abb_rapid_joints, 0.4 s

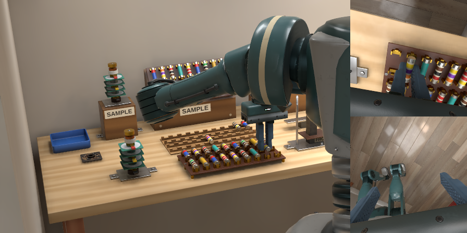R joints -6 118 27 128 124 -87 46, 306 -294 289, 0 0 -100, 0 -100 0, 110. L joints -3 67 -5 127 67 -97 81, 313 352 45, -1 0 -100, -70 71 0, 11. Torso joints 371. Base. Camera -1017 -179 648, 81 48 -34, 49 -87 -7
T_ROB_R: MoveAbsJ [-6.1,118.4,27.5,127.9,124.3,-87.4,45.6], vmax, fine, tool0;
T_ROB_R: g_MoveTo 110.0;
T_ROB_L: MoveAbsJ [-3.4,67.4,-5.1,127.3,67.1,-97.1,81.0], vmax, fine, tool0;
T_ROB_L: g_MoveTo 10.9;
Set_torso [371.4];
Set_base [0.0,0.0,0.0];

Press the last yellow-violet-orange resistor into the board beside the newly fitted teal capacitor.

T_ROB_R: MoveAbsJ [-6.5,118.8,27.7,127.7,124.5,-87.1,45.5], vmax, fine, tool0;
T_ROB_L: MoveAbsJ [-4.6,66.1,-6.9,125.6,64.2,-94.9,80.2], vmax, fine, tool0;
T_ROB_L: g_MoveTo 0.0;
